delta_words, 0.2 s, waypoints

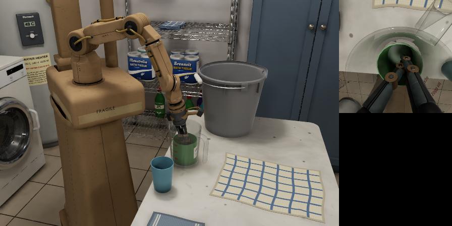R 56 600 1001, 26 97 4, -19 9 -98, 0, tips 0 16 121, 10 16 132, -10 16 132. Camera 693, 0 44 90, 100 1 0

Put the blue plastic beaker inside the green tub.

R up 10 away 1 ccw 1t500516488i500495499m500496500
